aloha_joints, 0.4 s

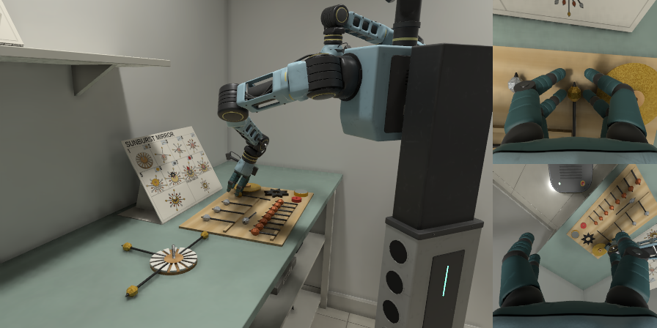R joints 114 10 -77 99 116 -102 5, 323 40 443, 0 0 -100, 0 100 0, 112, tips 19 -66 131, 19 66 131, -19 66 131, -19 -66 131. L joints 72 41 -106 82 -126 66 19, 543 302 39, 25 32 -92, 79 -62 0, 25, tips 19 21 131, 19 -21 131, -19 -21 131, -19 21 131. Torso joints 763. Base. Camera -693 732 464, 91 -35 -24, -36 -93 1
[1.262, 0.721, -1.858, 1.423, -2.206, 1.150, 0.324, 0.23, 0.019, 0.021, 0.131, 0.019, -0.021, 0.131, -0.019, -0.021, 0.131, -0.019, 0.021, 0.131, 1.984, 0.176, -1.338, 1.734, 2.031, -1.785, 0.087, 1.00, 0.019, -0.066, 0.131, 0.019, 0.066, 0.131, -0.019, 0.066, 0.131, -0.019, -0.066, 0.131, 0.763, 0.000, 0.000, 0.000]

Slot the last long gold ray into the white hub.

[1.250, 0.713, -1.861, 1.409, -2.215, 1.136, 0.328, 0.10, 0.019, 0.013, 0.131, 0.019, -0.014, 0.131, -0.019, -0.018, 0.130, -0.019, 0.017, 0.131, 1.984, 0.176, -1.338, 1.734, 2.031, -1.785, 0.086, 1.00, 0.019, -0.066, 0.131, 0.019, 0.066, 0.131, -0.019, 0.066, 0.131, -0.019, -0.066, 0.131, 0.763, 0.000, 0.000, 0.000]
